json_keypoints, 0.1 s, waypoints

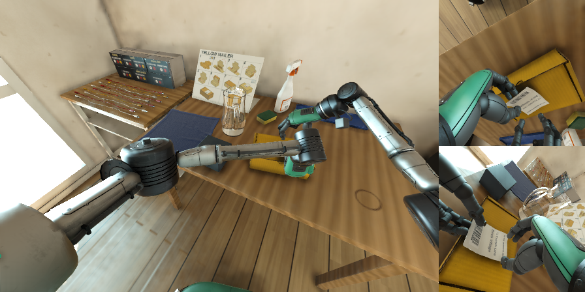R 649 -159 872, 9 1 -100, 21 98 3, 39, tips 15 20 124, 23 74 126, 6 74 126, -9 40 66, -21 39 60. L 559 -143 870, 92 -11 -38, 39 14 91, 20, tips 15 -30 125, 23 -65 126, 6 -64 125, -10 -40 66, -21 -40 60. Base. Head 11 37. Camera 145 16 1288, 70 15 -70, 18 -98 -3
{"right": {"points": [638.9, -160.6, 991.6, 643.2, -187.8, 871.2, 655.5, -130.3, 873.0], "thumb": [15.5, 19.9, 124.4], "index": [23.4, 73.9, 125.8], "middle": [6.1, 73.6, 125.6], "ring": [-9.5, 40.0, 66.2], "little": [-20.9, 39.5, 59.5]}, "left": {"points": [448.4, -129.8, 914.9, 566.5, -140.6, 887.7, 550.9, -146.0, 851.4], "thumb": [15.3, -29.7, 124.8], "index": [23.3, -64.7, 125.6], "middle": [6.1, -64.5, 125.2], "ring": [-9.7, -40.0, 66.0], "little": [-21.0, -39.5, 59.9]}, "base": [0.0, 0.0, 0.000], "head": [0.187, 0.641]}

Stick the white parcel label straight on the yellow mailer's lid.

{"right": {"points": [635.5, -162.0, 990.0, 639.9, -189.8, 869.6, 652.3, -131.4, 871.4], "thumb": [15.4, 19.5, 125.2], "index": [23.3, 73.8, 125.9], "middle": [6.1, 73.5, 125.6], "ring": [-9.5, 40.0, 66.3], "little": [-21.5, 39.5, 58.7]}, "left": {"points": [455.7, -133.5, 918.7, 572.0, -144.9, 885.0, 554.5, -150.0, 849.8], "thumb": [15.4, -29.6, 124.8], "index": [23.3, -64.8, 125.6], "middle": [6.1, -64.7, 125.2], "ring": [-9.7, -39.7, 65.3], "little": [-21.7, -39.6, 59.4]}, "base": [0.1, 0.0, 0.000]}
